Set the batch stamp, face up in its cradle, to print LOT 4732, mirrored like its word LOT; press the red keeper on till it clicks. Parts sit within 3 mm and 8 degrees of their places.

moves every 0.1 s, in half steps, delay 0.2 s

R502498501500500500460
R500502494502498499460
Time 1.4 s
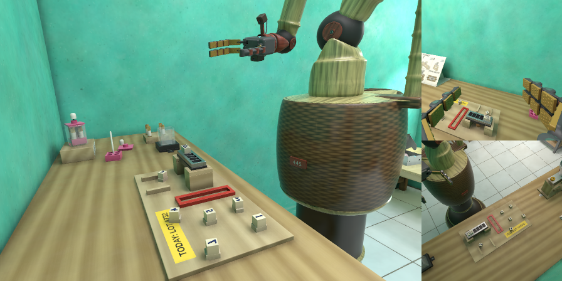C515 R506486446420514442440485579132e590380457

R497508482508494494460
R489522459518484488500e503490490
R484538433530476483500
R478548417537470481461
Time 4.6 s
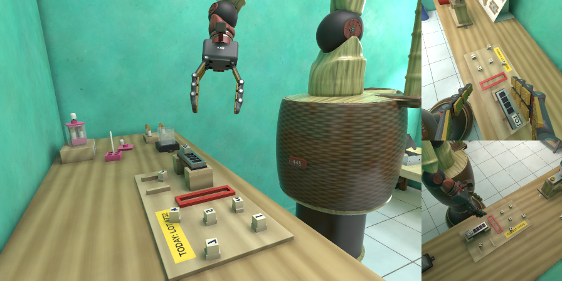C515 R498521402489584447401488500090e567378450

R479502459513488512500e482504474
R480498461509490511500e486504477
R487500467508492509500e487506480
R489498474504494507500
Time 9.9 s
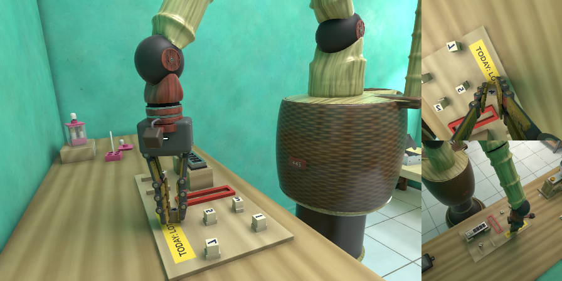C515 R475565359500600500400500502018e526412400

hold
hold
R501488513500498500500
R503476526500496500500
R505454555499490502500
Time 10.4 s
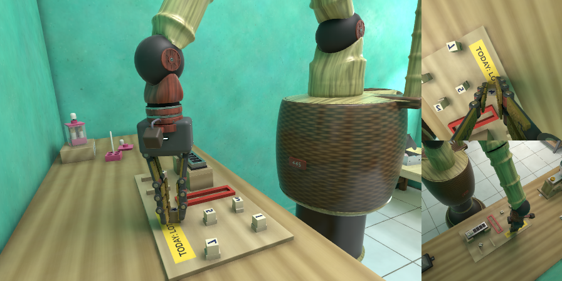C515 R475565359500600500400500501018e526412400

R508436581500484500500
R507422598500480500500
R508424602502478499500
R508438604502478499500
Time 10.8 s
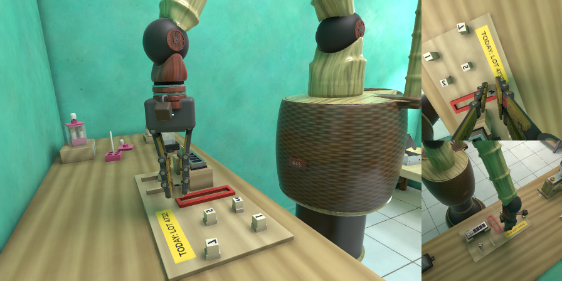C515 R476554372499600499400499493018e529404408

R510458603502478499500
R510478605502478499500
R508492602502480499500
R507498600502480499500
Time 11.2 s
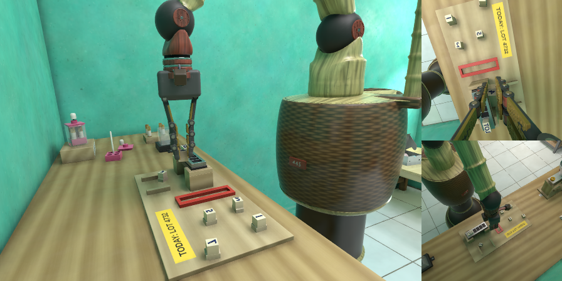C515 R478543394499600499403499477018e536392423

R507498591502482499500
R507498564502486501500
R506498537502492501500
R504496516
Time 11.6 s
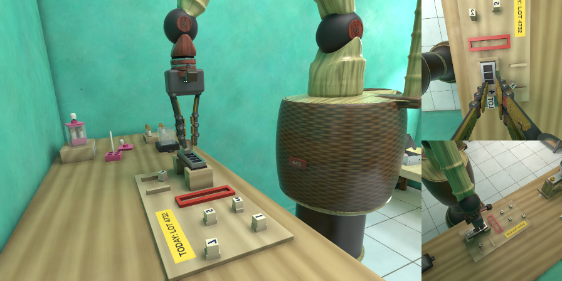C515 R479543414500600499407500464018e537388433

hold
hold
hold
R502498501
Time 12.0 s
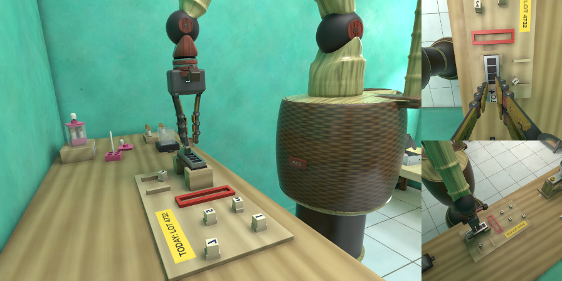C515 R480543417500600500408500461018e538388436

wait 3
R500498500
R501504498
R501508498
R501508498
R500506500
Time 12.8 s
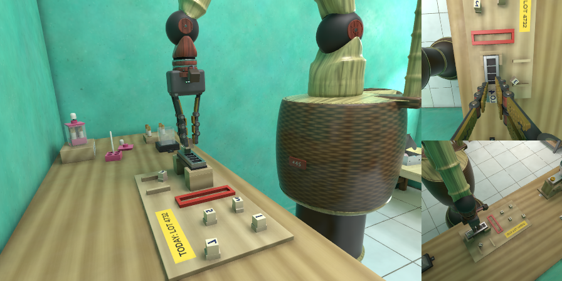C515 R480543416500600500408500461018e537388435

R502508501
R502508501
R502508501
R501508502
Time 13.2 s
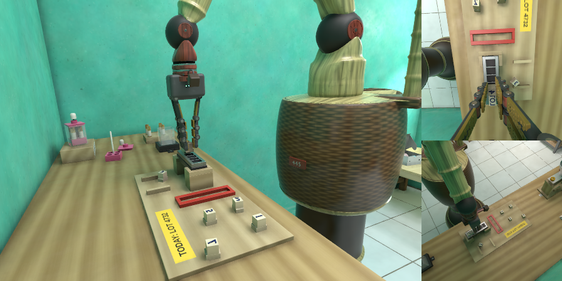C515 R479546416500600500408500461018e535389435

R501510502
R502510501
R502510501
R502506501
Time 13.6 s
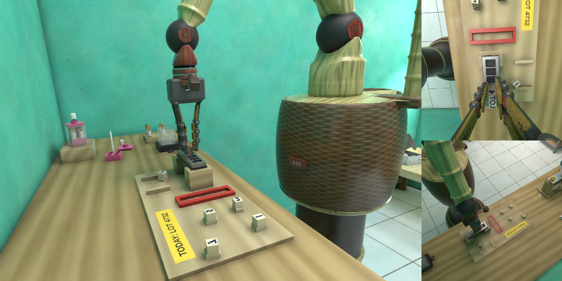C515 R479548416500600500408500461018e534391434

R502502501
hold
hold
R502500501500500500510
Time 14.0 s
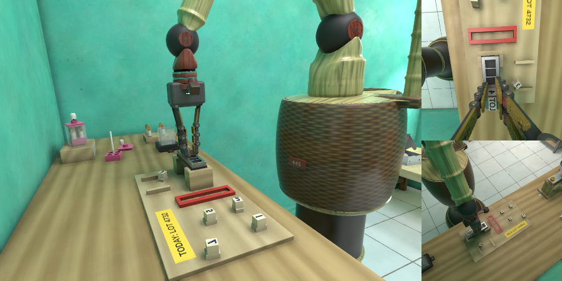C515 R479550416500600500408500461018e533392434

R502500501500500500508
hold
hold
hold
hold
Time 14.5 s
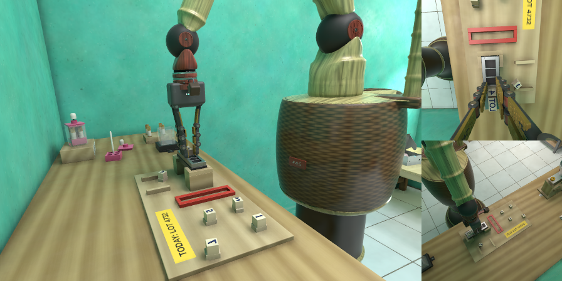C515 R479551416500600500408500461024e532392433

R503492503499500502508
R501488502
R502480501
R500468500
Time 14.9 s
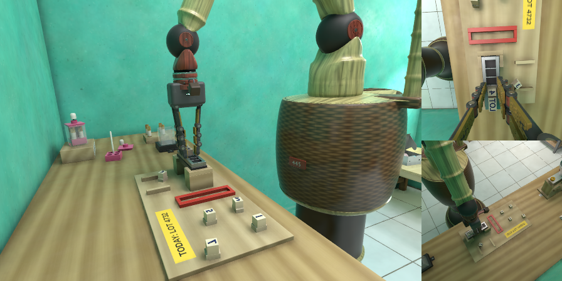C515 R479550416500600500408500461026e533392434

R502466492
R505474481
R511484455501504498500
R516492421501508498500
